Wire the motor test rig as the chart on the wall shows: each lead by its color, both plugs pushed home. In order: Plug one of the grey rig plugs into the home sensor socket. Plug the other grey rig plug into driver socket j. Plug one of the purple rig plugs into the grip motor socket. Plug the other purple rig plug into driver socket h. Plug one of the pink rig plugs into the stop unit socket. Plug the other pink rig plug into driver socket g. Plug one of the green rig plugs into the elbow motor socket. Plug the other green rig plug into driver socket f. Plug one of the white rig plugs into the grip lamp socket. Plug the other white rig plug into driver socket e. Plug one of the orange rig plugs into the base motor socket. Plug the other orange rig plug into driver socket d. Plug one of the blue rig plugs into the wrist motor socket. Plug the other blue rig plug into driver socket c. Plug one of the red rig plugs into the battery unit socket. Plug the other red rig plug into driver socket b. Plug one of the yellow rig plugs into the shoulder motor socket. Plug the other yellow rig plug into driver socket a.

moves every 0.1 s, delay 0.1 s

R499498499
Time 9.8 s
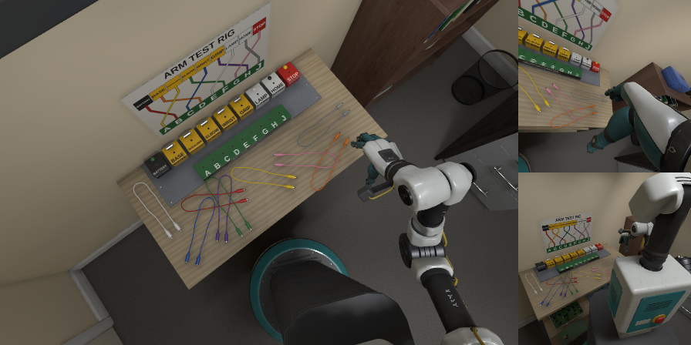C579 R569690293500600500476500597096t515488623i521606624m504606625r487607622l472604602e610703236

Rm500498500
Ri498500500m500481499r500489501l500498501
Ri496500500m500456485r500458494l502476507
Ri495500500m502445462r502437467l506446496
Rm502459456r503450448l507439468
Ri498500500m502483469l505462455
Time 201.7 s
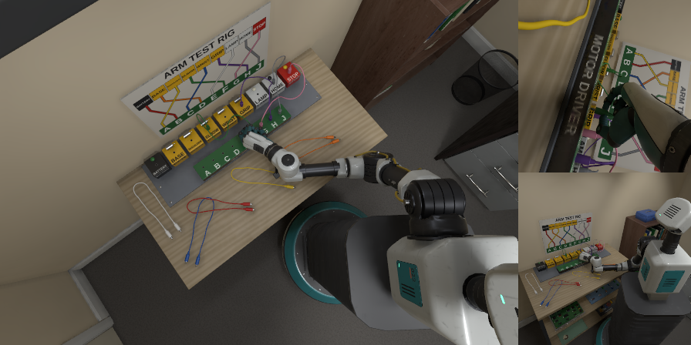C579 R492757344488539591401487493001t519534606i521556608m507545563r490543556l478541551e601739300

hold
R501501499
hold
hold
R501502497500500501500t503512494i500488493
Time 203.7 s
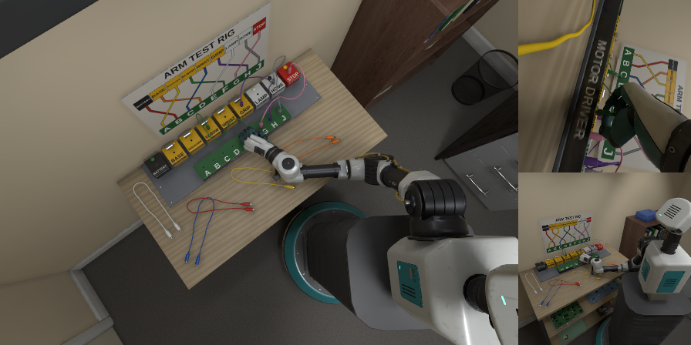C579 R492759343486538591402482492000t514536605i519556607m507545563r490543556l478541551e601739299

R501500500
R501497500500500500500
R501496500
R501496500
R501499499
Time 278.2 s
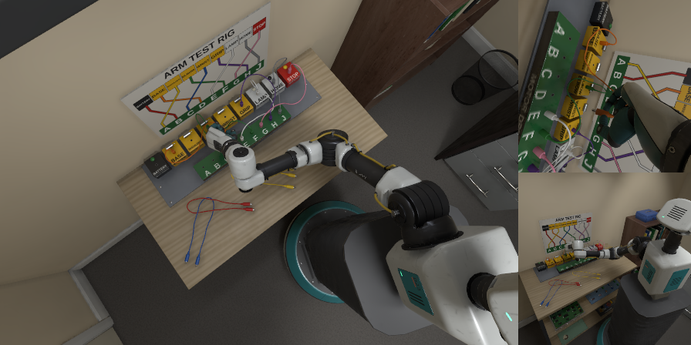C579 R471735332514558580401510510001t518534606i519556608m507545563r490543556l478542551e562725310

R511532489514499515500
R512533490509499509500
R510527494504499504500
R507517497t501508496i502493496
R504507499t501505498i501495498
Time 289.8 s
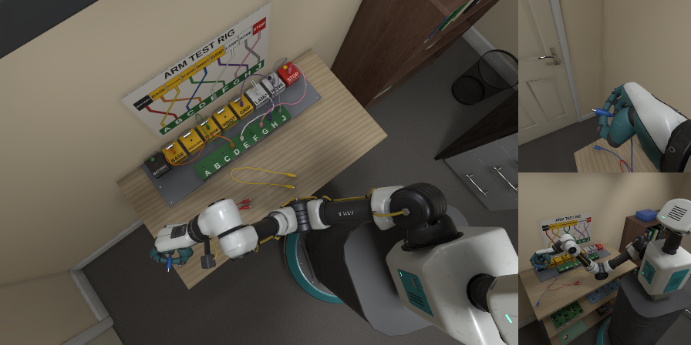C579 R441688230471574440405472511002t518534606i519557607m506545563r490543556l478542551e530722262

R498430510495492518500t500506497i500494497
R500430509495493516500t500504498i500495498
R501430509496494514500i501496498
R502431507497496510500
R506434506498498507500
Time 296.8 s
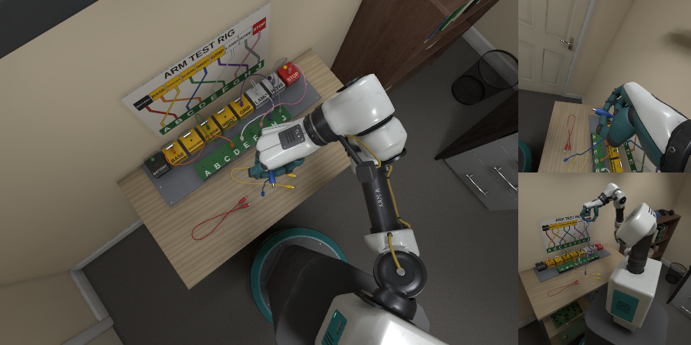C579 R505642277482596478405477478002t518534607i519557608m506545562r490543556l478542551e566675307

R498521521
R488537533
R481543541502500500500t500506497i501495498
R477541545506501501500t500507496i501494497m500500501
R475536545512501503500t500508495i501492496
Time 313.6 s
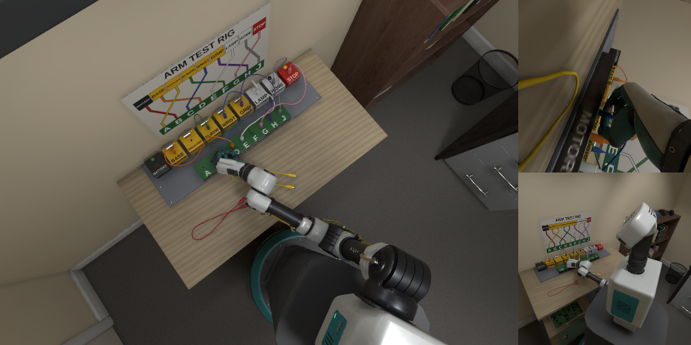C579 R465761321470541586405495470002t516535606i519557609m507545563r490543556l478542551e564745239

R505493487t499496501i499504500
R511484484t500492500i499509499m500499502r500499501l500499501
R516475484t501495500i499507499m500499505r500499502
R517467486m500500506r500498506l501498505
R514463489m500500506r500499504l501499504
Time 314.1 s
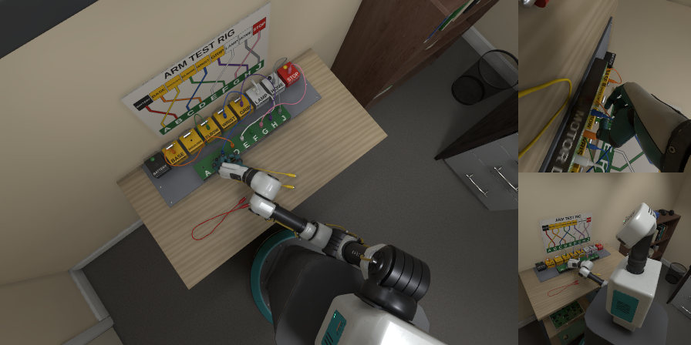C579 R470754315470541586405495470012t516528606i518565608m507544566r490542557l478541552e569746234

R508473493t501501500m500500505r500497504l501499506
Rm500499505r500498503
Rr500499503l500499504
Rr500500502l500500502
Rr500500502
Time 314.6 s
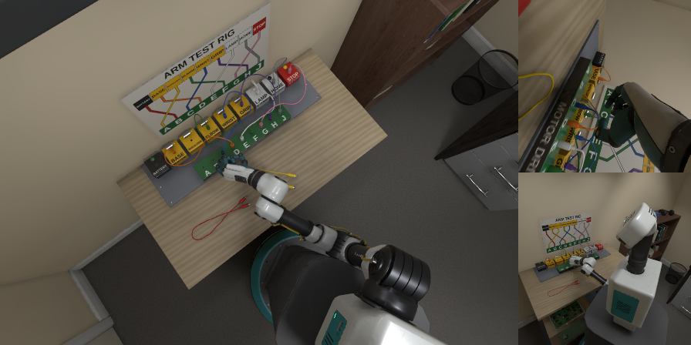C579 R473746313470541586405495470011t517528606i518566608m507544574r490539564l478539559e570746234

Rr500501502
hold
B499499506
B497497516
B495494528
B492492539
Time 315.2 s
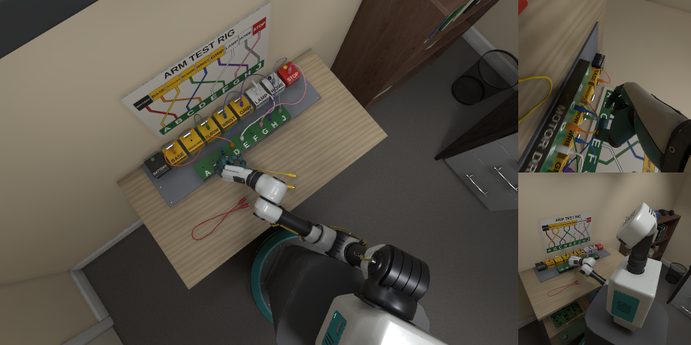C579 R470746311468541585406495467011t517529606i518566608m507544574r490540566l479539560e569746235

B490490549
B489488558
B488486566
B487484572
B486483577
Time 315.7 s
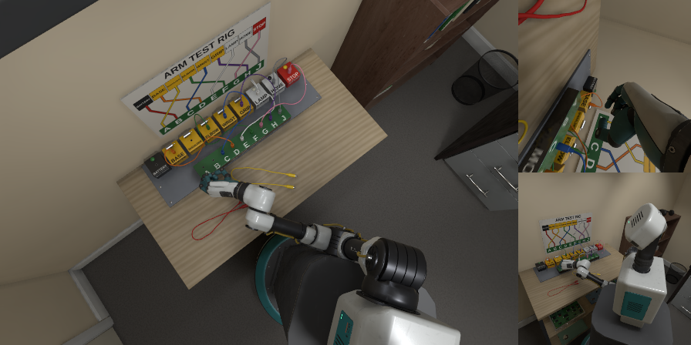C579 R454746293451541577414495449011t517529606i518566608m507544574r490540566l479539560e566746239

B486483580
B485483581
B485483580
B486483578
B487484575
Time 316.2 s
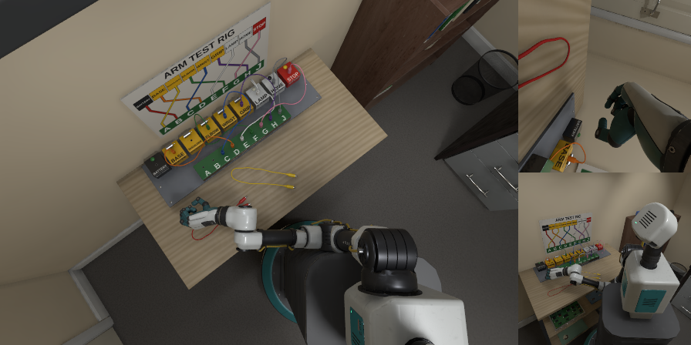C579 R437746263431541560433495426011t517529606i518566608m507544574r490540566l479539560e559746244

B488485569
B489487561
B490489552
B492492542
B494494532
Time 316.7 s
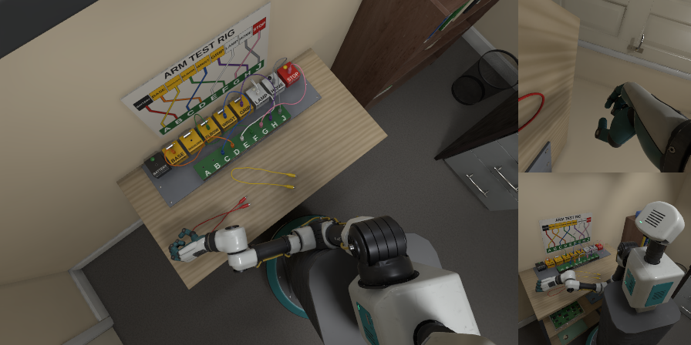C579 R430746237420541543451495413011t517529606i518566608m507544574r490540566l479539560e554746246

B496496520
hold
hold
hold
hold
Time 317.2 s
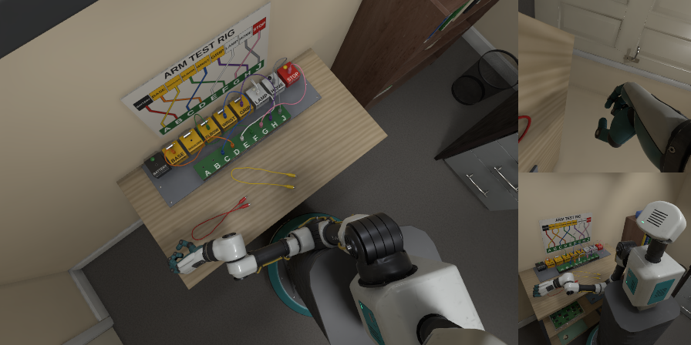C579 R429746231418541538456495411011t517529606i518566608m507544574r490540566l479539560e553746246

R505498507500498496500
R510498515500496490500
R513498521500492482500
R514498522501489477500
R517496523501487474500
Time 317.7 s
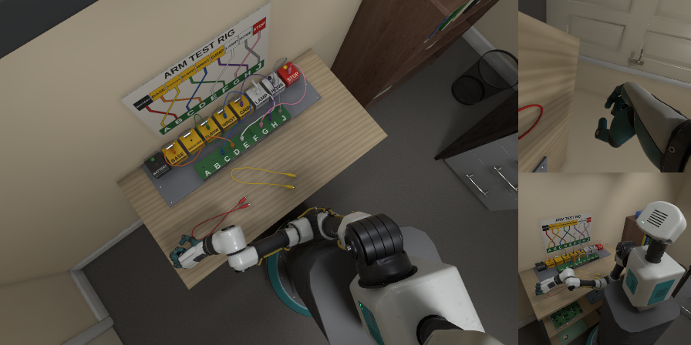C579 R433747238423555532463502407011t517529606i518566608m507544574r490540566l479539560e548743265

R520497522501486474500
R524497522502486475500
R527498521502487476500
R529499521501487477500
R531500521501487477500
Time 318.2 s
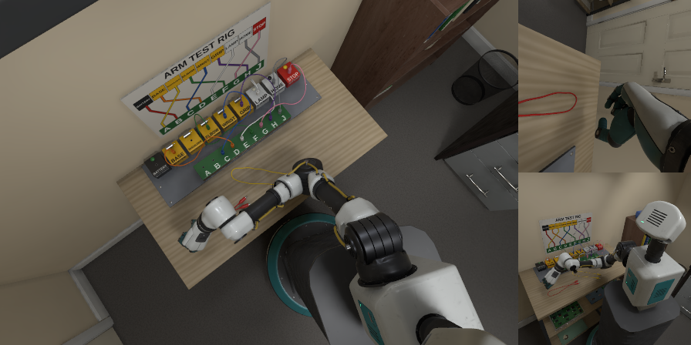C579 R445748249447583519489516402011t517529606i518566608m507544574r490540566l479539560e539720300

R533500523501487477500
R536501524501486476500
R539502526500485475500
R542503526499484474500
R544505527499483473500
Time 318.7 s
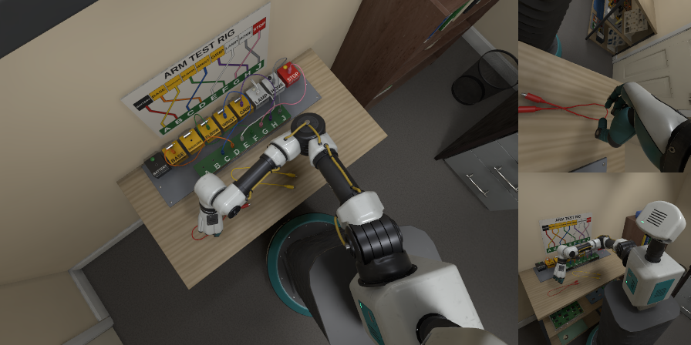C579 R465750261481597512521516403011t517529606i518566608m507544574r490540566l479539560e534689317

R543507525498484474500
R536509520497486479500
R527510515498490484500
R516509509499494491500
R508506504500498496500
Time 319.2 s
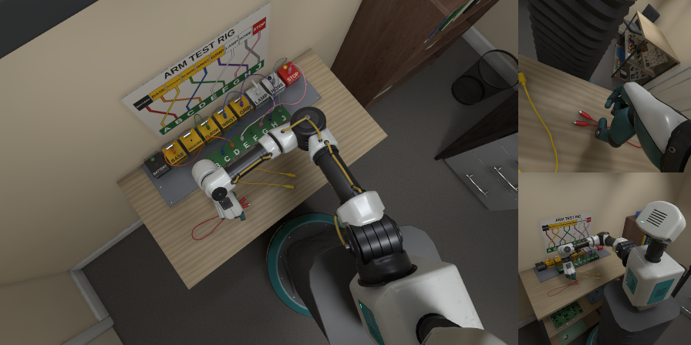C579 R484754271514599508546501411011t517529606i518566608m507544574r490540566l479539560e535693316

R503503501
hold
hold
hold
hold
hold
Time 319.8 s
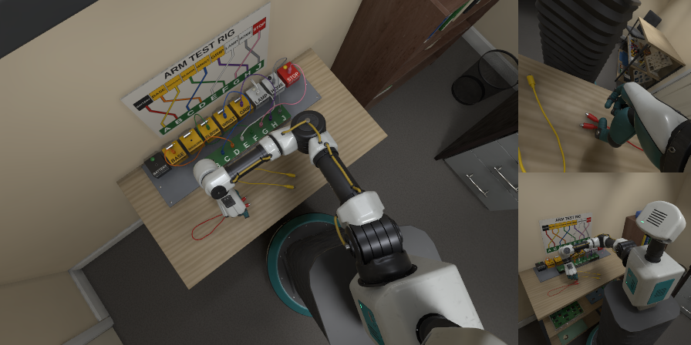C579 R485756272515598508546500411011t517529606i518566608m507544574r490540566l479539560e535694316

R500498499
hold
R500499499
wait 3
Rt504501501i499503502m500500501
Rt525514502i499517509m499499515r499499505l500500501
Rt542532495i500551506m497529545r498509535l499500516
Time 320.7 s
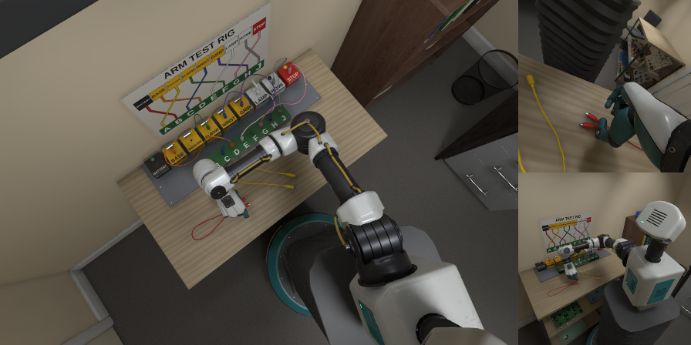C579 R484756272515598508546500411011t520529607i517568609m507543575r490540566l479539560e535695315

Rt543548482i506563494m497581544r494551554l493522540
Rt522555470i507555480m499601513r493596530l483564536
Rt496548469i509528482m501576486r495588500l482580508
Rt487529481m501532482l485558486
Rt491510493i502499502m500507494r500514490
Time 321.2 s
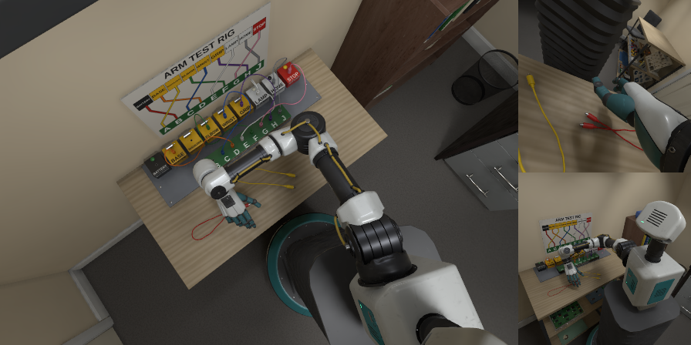C579 R484756272515598508546500411030t565598576i525641599m504645610r483632609l461609597e535695315

Rt497494506i494477520m499479512r500494504l498504496
Rt495479513i491444530m499432515r502454516l502480513
Rt485465513i492420522m501404482r505413495l512438511
Rt473456504i497435508m503424455r506417458l518425484
Rt471461496m502466455r505453451l515445458
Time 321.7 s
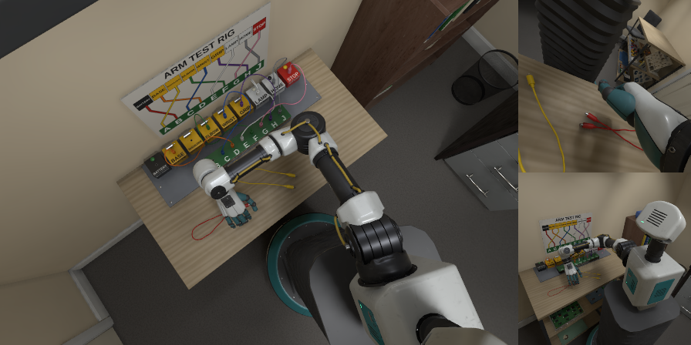C579 R484756272515598508546500411000t547578587i516574629m505560609r486566613l466575604e535695315

Rt479475494r502488470
Rt490491496i500497499m500499493
Rt496496498i500494498r500500494l501500495
R501507500t498498498
R501522501i501496499
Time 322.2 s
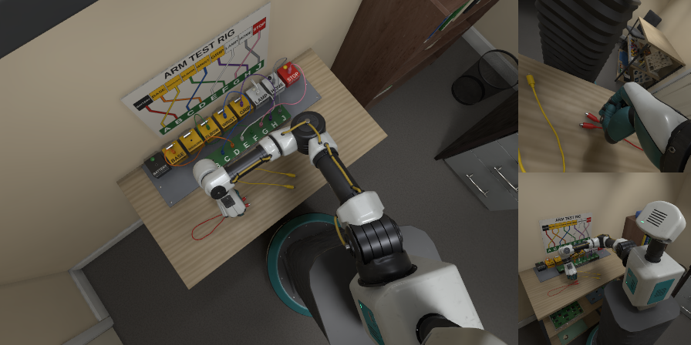C579 R484756272515598508546500411000t522546582i517550625m506544575r490540568l478539560e535696315

R501530501
R501525501
R501516499
R501509498
R502506496
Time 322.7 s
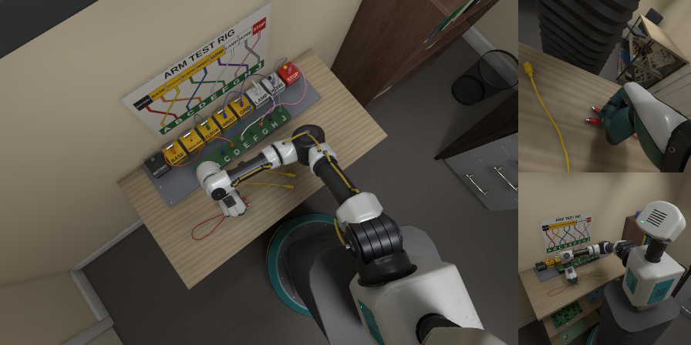C579 R485768272516598508546500411000t521545580i518548624m506544575r490540566l478539560e538708309

R502504496
R503502494
R504500491
R505499489
R505499488i500499500
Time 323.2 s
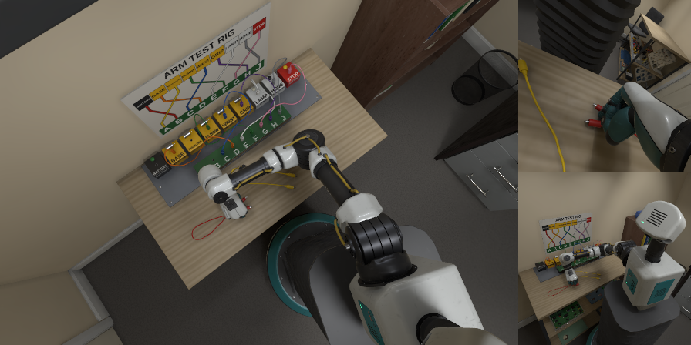C579 R486770270515598508546500411000t521545580i518547624m506544575r490540566l478539560e539711307

R504498489i499500500
R505498489
R505498489i500501500
R505499488
R504498490
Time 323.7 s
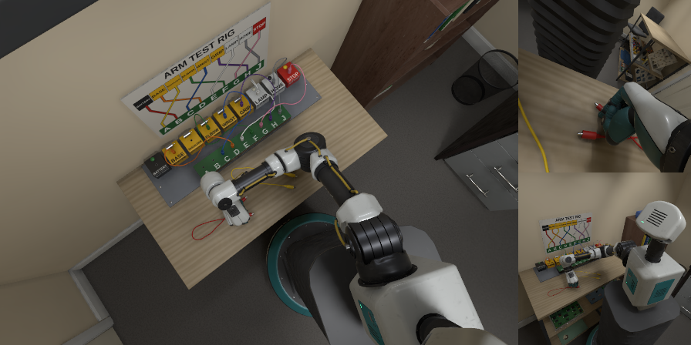C579 R488770264515598508547500411000t521544580i517546624m506544575r490540566l478539560e540714306

R502497495
R500491500
R500483502i500502501
R499471502
R499460502
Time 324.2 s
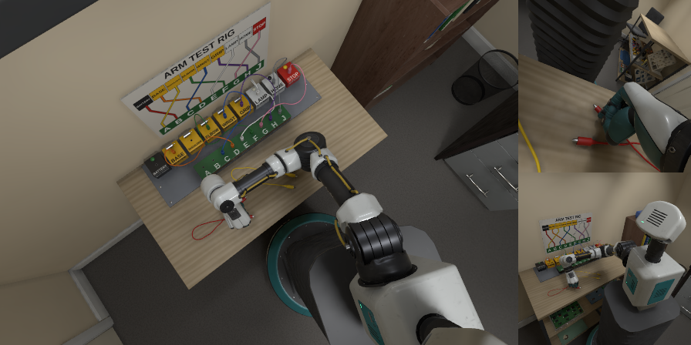C579 R488766263515598508546500411000t521544580i518546624m506544575r490540566l478539560e539708310

R500463501i499501500
R501479500
hold
hold
hold
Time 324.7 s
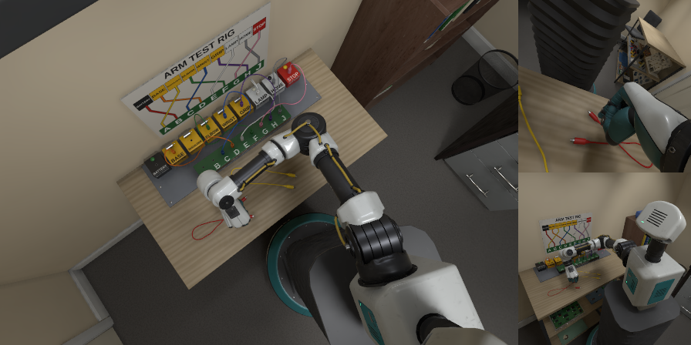C579 R488755264515598508546500411000t521544580i517546624m506544575r490540566l478539560e536696315

Rt500500502i499505501
Rt500499515i498519505
Rt497483537i496539504
Rt495455541i497546501
Rt495446526i500543496l501500500
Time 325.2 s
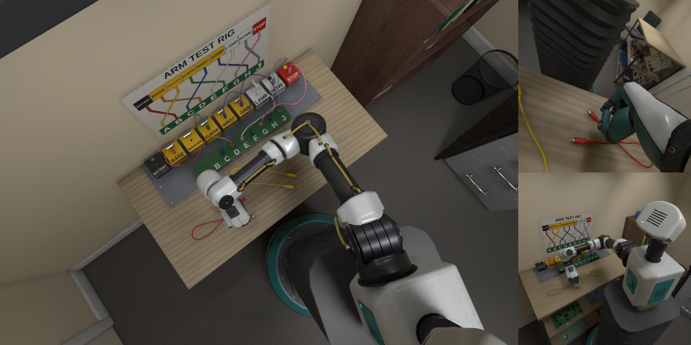C579 R488755264515598508546500411018t518528617i514578629m506544575r490540566l478539560e536696315

Rt497461507
Rt499483498
Rt500495498
Rt500498499
Rt500509501i500494501
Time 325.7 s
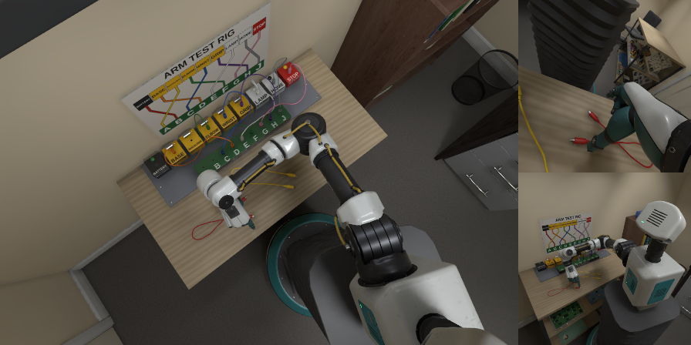C579 R488755264515598508546500411071t515489623i515605624m506544575r490540566l479539560e536696315

Rt500515500i500488501
Rt500516497i500488501
Rt500513491i500492499
Rt501513484i500491489
Rt501510486i500489484
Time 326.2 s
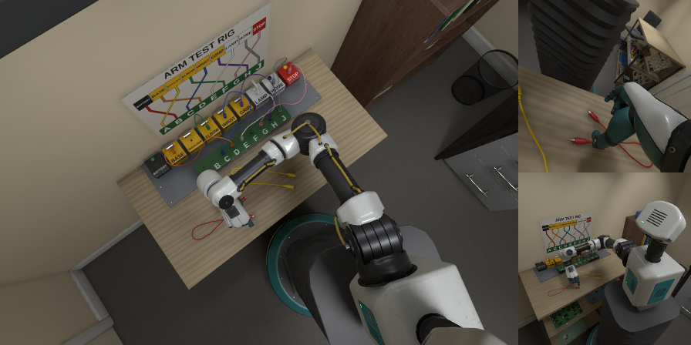C579 R488755264515598508546500411039t516511615i515587624m506544575r490540566l479539560e536696315

Rt501511491i501490484
Rt500510497i501491491
Rt501511499i501490497
Ri501489500
Rt500498499i500498499m500500499l500500499
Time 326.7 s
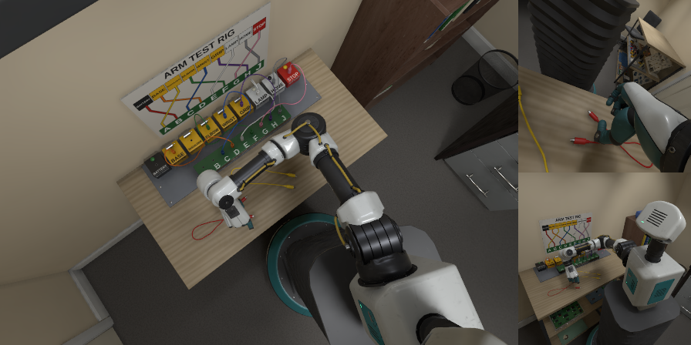C579 R488755264515598508546500411014t517527606i517569608m506544575r490540566l479539560e536696315

Rt500496500i501496500l501500500
Rt500499500i500498500l501500500
Rm500500501
Rt500504500
Rt500503499i501496498m501500500l500500499
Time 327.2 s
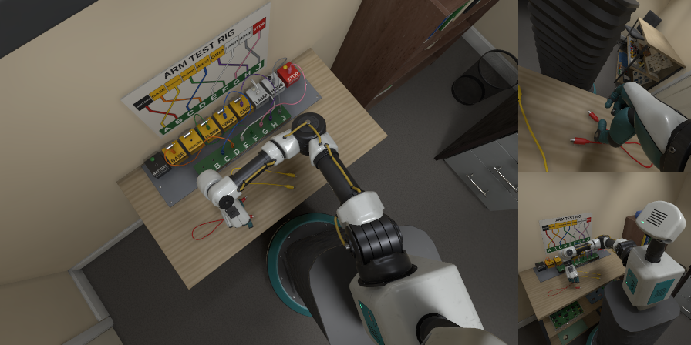C579 R488755264515598508546500411014t517526606i517566608m506543574r490540566l479539560e536696315

Rt500502500i500499500l499500500
Rt500503499i501496498m500500499r500500499l500500499
Rt500500501i500501501m499500500r500500501l500500501
Rr500500501
Rm500500501
hold
R497499498501503498500
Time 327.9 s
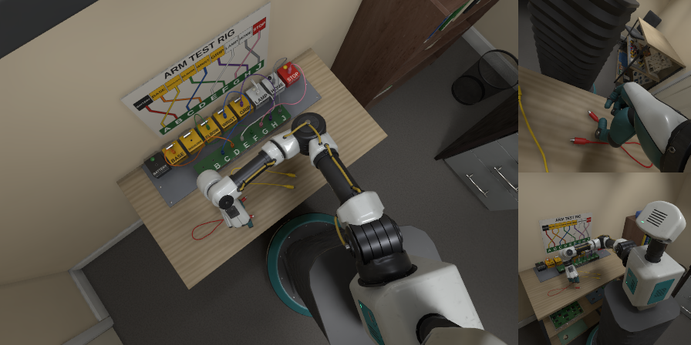C579 R488755264515598508546500411011t517528607i518565608m506543574r490540567l478539560e536696315

R492499496502508494500
R488502492504514489500
R486505490505519484500
R488510491506519484500
R494515494505516488500
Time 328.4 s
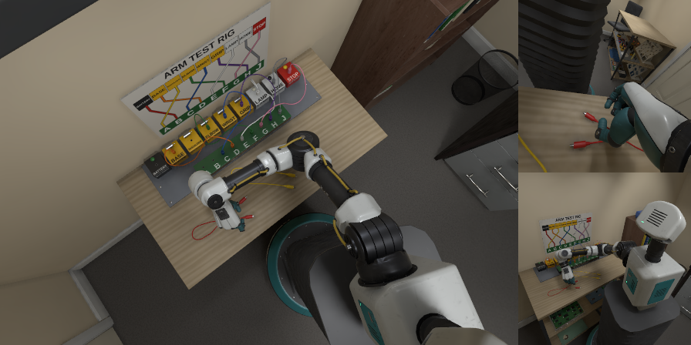C579 R483757261537593508523499403011t517528607i518565608m506543574r490540567l478539560e532713303

R501516496503510493500
R504511498501505497500
R503505499501501499500
hold
hold
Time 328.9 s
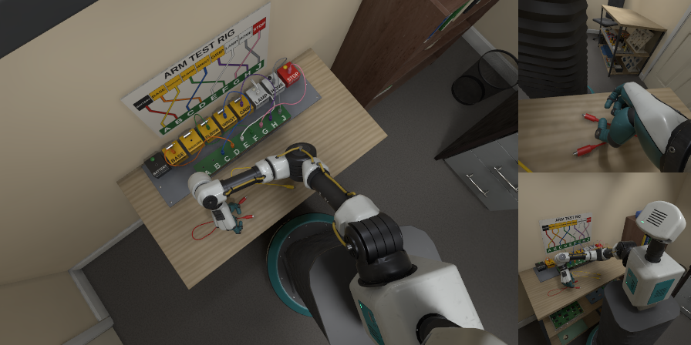C579 R484762260544589507514500401011t517528607i518565608m506543574r490540567l478539560e533717299

hold
R511510502500500501500
R520522504
R520526504499500501500
R511522502
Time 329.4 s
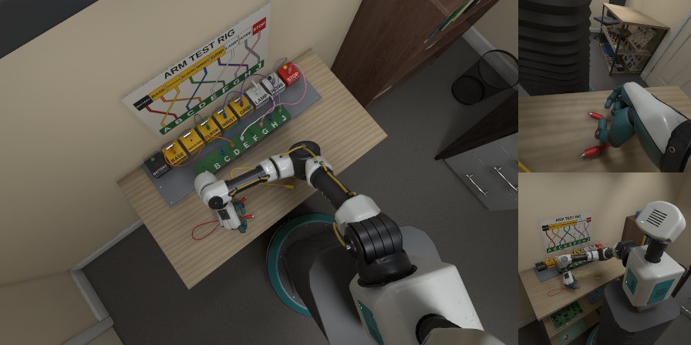C579 R489770261544590506514500401011t517528607i518565608m506543574r490540567l478539560e538718302

R504519500
R501516499
R500509499
Rt499505500i500495500
Ri500496501
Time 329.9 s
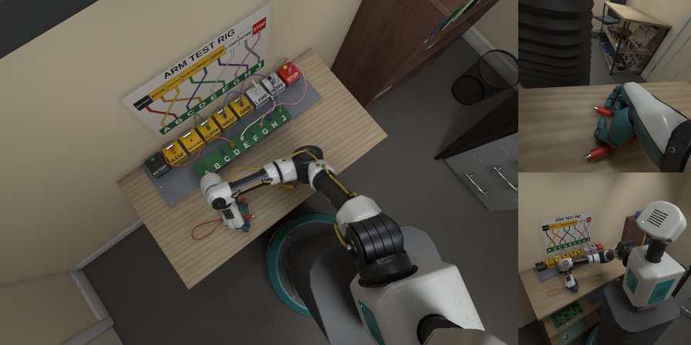C579 R490775261543590506514500401010t519529606i518565607m506543574r490540567l478539560e539721299

hold
Ri500496501
R502504500
Rt499502501i500496501
Rt499503501i500496501
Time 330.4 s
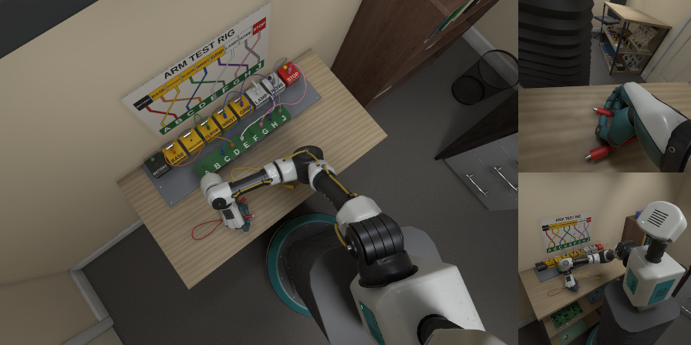C579 R490775261543590506514499401004t519533605i519559607m506543574r490540567l478539560e539721299

Ri500499501
Rt499502499i500497499m500500499r500500499l501500499
Rt499506497i501493497m500500497r500500497l501500497
R501503500t500510495i502490495
R501497500m500500497r500500497l501500497
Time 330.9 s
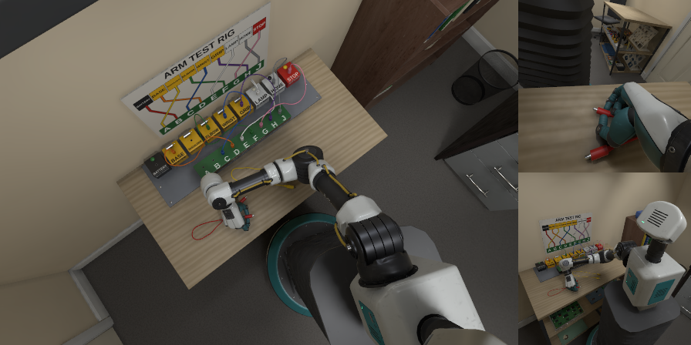C579 R490775261543590506514500401001t519535604i519557606m506543572r490540564l479539558e539721299

R501489499t500509497i501492497m500500497r500500497l501500497
R501479499m500500497r500500497
R501474499t500506498i500494498m500500497r500500497l500500498
R501475499t499503499i500497499m500500497r500500497l500500498
R501479499t500503499m500500497l500501498
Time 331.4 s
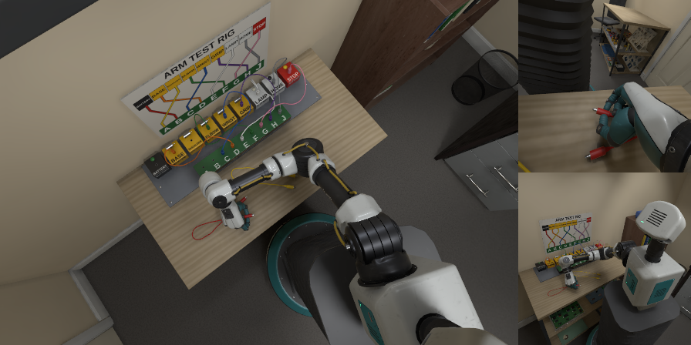C579 R490767261543590506514500401001t518535606i518558607m506543567r490540560l479539554e538714305

R500487499m500500497r500501497l500501498
Rm500500497
hold
Rt500505498i501495498m500501498r500501499l500501499
hold
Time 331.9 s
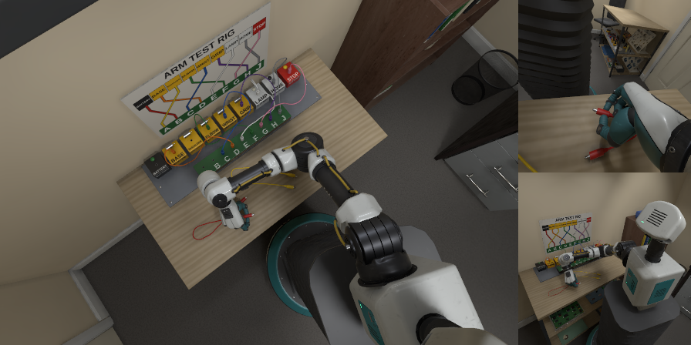C579 R490764261543590506514500401001t518535606i518558608m506544563r490541557l479540552e537712306

R499490499501500501500
R494475499502499504500m500501500r499502499l500501499
R480462498504498511500
R462457496507497520500
R450458494510496527500
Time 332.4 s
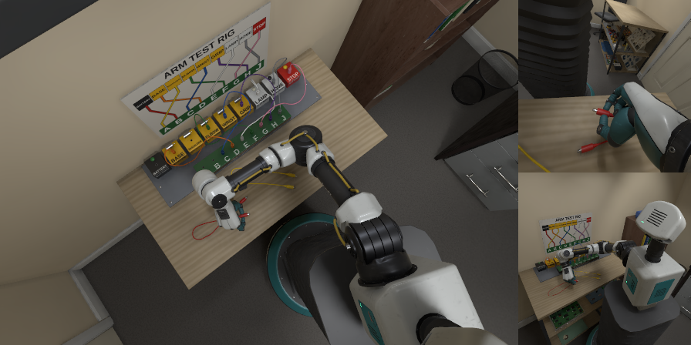C579 R481752261529595512516508402002t518535606i519558608m506545563r490543556l478542551e533705309

R444460493511496529500
R444462493512498529500t501506498i501494497
R443462493512499529500t501507497i501493496
R446462494513501530500t501508496i501492495
R450464495513502529500t501509496i502491495
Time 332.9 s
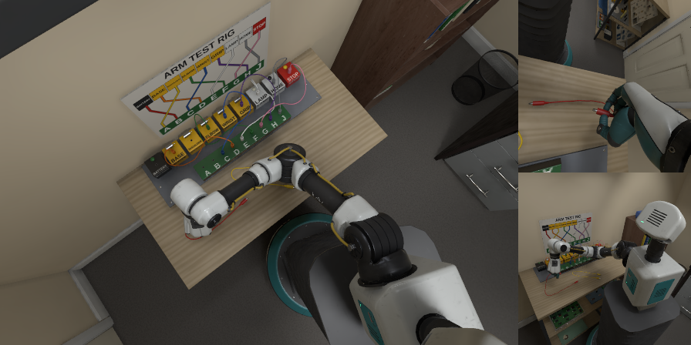C579 R450732259479592532508534406001t518535606i518558607m506545563r490543556l478542551e519715293

R457465496513504527500t501510495i502490495
R462466497512506526500
R469466499512507526500
R475465501513509526500i502490494
R483463502513512526500
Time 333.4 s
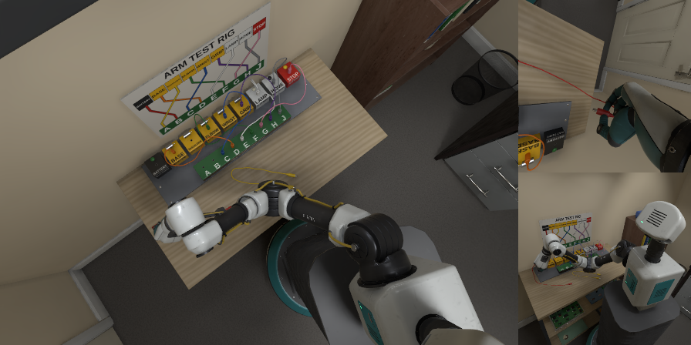C579 R430714259447566553478550416001t518535606i519557607m506545563r490543556l478542551e510723269

R491460503512515526500
R502454505511517525500
R512444507510519523500
R523439508509520521500
R532438509507521519500
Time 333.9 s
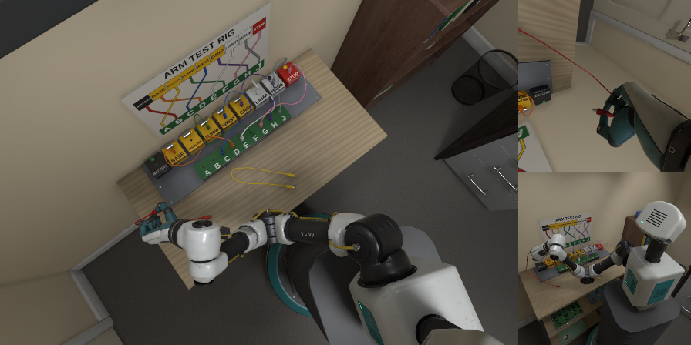C579 R431688264447532578436545438001t518535606i519557607m506545563r490543556l478542551e507726246

R541442508505522516500
R547447507502523514500
R554453506500524512500
R559459504499524510500
R563464502497523508500
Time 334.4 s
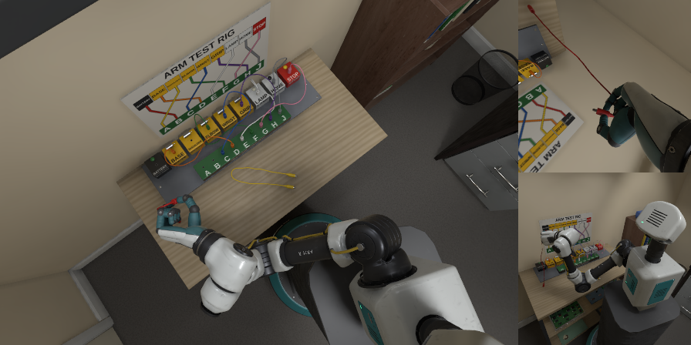C579 R456662268475520595409527470001t518535606i519557607m506545563r490543556l478542551e502717224

R566467499495523506500
R562466497494521505500
R552461494494518503500
R532480497495513501500
R504520502
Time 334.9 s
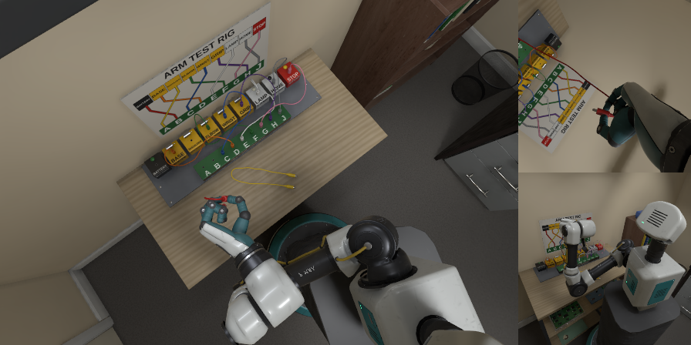C579 R484647267503529596402517498001t518535606i519557607m506545563r490543556l478542551e496698207

R482553509499502500500
R470562514499499501500t501508497i501493497
R466557517498497503500t501509496i501492496
R462553518497496503500t501510495i502491495
R459550520496495504500t501511494i502490494
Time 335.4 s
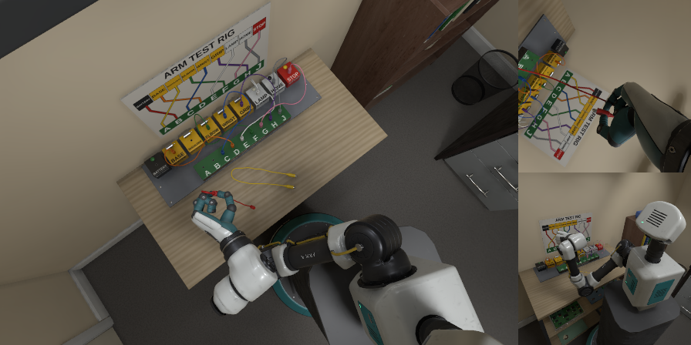C579 R469675275502532595401515497001t518535606i519557608m506545563r490543556l478542551e510727231

R455547522496495504500
R453545524496495504500
R451544525496494504500
R451542525496494505500
R451540525496494505500
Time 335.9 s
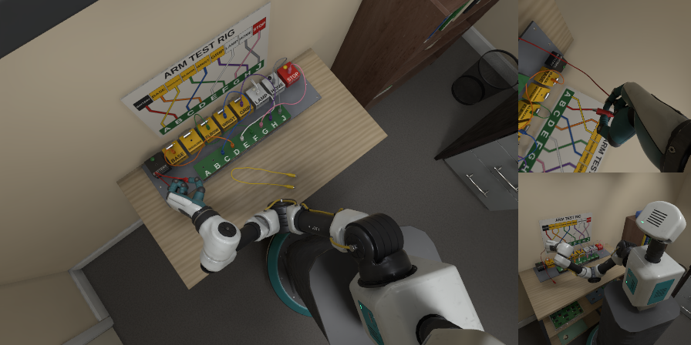C579 R445699288492537592401508488001t518535606i519557607m506545563r490543556l478542551e522733265

R451540525496494505500
R450541526496494505500
R450543526496494505500
R452545526496494505500
R456547524496494505500
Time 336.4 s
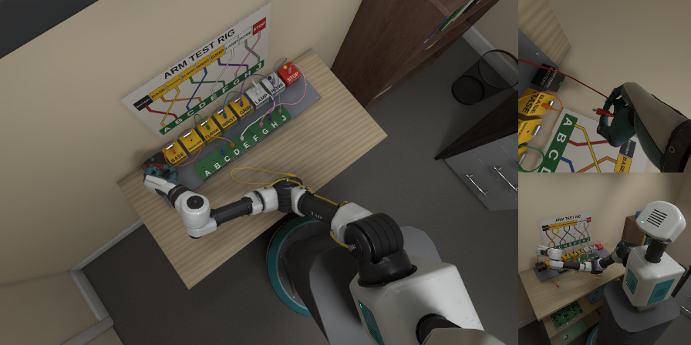C579 R419722302482543589402500480001t518535606i519557607m506545563r490543556l478542551e523729277

R460551521497494505500
R468549516498495504500
R478542510498496503500
R488528504
R495515500
